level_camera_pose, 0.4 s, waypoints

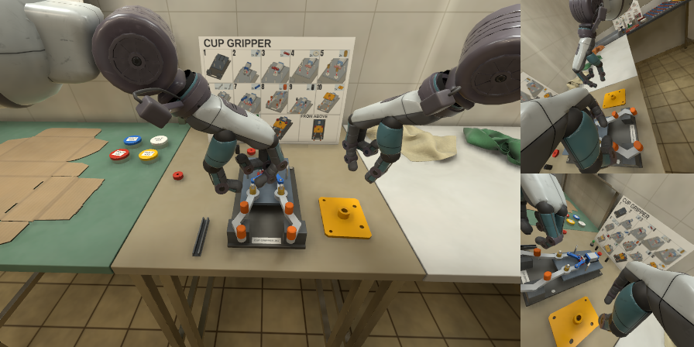R 204 279 393, 0 100 0, -48 0 88, 11, tips 21 36 153, 23 79 155, 8 55 93. L -22 274 327, 0 100 -1, -93 0 -37, 9, tips 24 -37 133, 26 -79 135, 9 -54 92. Base. Camera 392, 0 60 80, 100 0 0
R551570348500600500452500588011t500500500i500500500m500500500 L495568332500600499407500463009t500500500i500500500m500500500 B500500500

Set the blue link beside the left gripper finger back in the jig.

Ri500500499 L498573349499600496400500509009m499500500
